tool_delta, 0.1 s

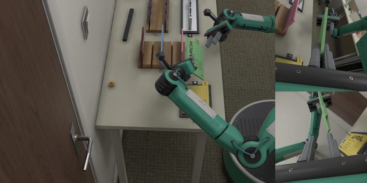R 251 1180 1202, -43 -16 -89, -68 70 21, 26. L 149 1135 1068, 46 33 82, 76 -63 -18, 6. Base. Camera 1345, -4 78 63, 100 5 0

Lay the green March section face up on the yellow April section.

R500500500500500500500 L479515490493502493494 B500500500
